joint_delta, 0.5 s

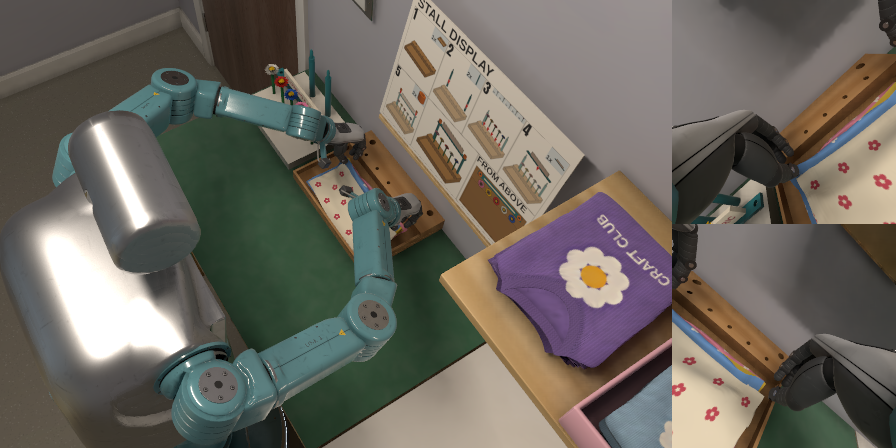R joints 73 2 -86 60 32 -61 71, 617 21 88, 4 4 -100, 100 2 4, 11, tips 15 34 125, 21 60 125, 4 60 125. L joints 68 40 -79 81 36 -50 56, 623 242 82, 7 0 -100, -100 0 -7, 12, tips 15 -33 125, 21 -60 125, 4 -60 126. Torso joints 314. Base. Camera 63 -550 1399, 28 42 -86, 85 -53 2

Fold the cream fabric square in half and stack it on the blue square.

R478417488370479529493501t500500500i500500500m500500500 L482497499462514533476500t500500500i500500500m500500500 B500500500
